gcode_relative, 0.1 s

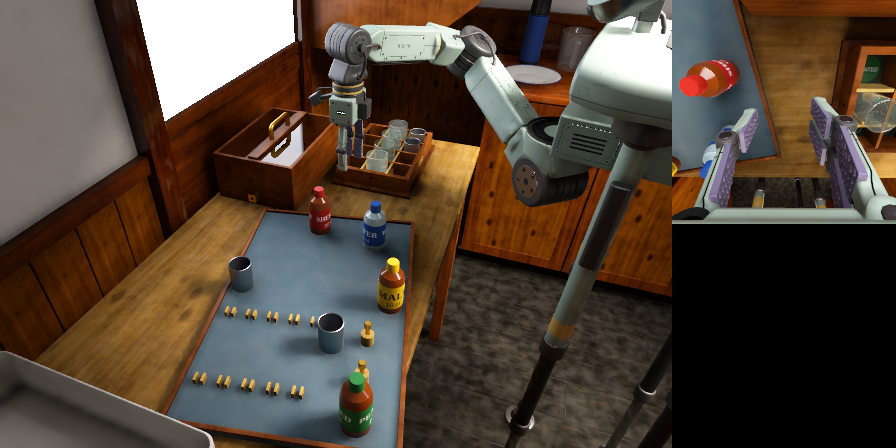R 626 146 151, 0 -1 -100, 21 -98 0, 55. Base. Camera 120 952 665, 45 -67 -59, -83 -55 -1

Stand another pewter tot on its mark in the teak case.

G91 G1 X2.2 Y22.6 Z1.5
